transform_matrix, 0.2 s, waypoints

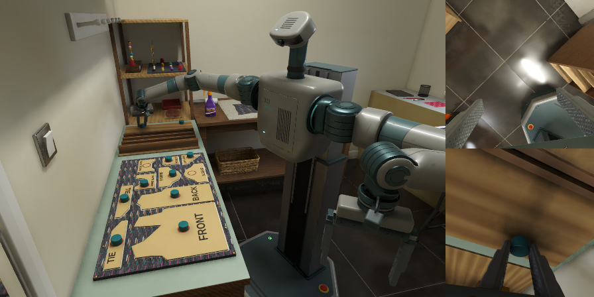R 375 -1005 35, -5 -54 -84, 100 -8 0, 33. L 334 510 174, 0 0 -100, 57 -82 0, 128. Base. Camera 811 724 679, -47 -77 -44, -85 53 -1
right matrix: 0.065 0.997 -0.047 0.375 0.837 -0.080 -0.541 -1.005 -0.543 -0.004 -0.840 0.035; gripper: 0.033
left matrix: 0.821 0.571 0.001 0.334 0.571 -0.821 0.001 0.510 0.002 0.000 -1.000 0.174; gripper: 0.128
base: 0.000 0.000 0.000

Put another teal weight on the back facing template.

right matrix: 0.066 0.997 -0.047 0.381 0.837 -0.081 -0.541 -0.985 -0.543 -0.003 -0.840 0.066; gripper: 0.023
left matrix: 0.821 0.571 0.002 0.334 0.571 -0.821 0.000 0.511 0.002 0.002 -1.000 0.174
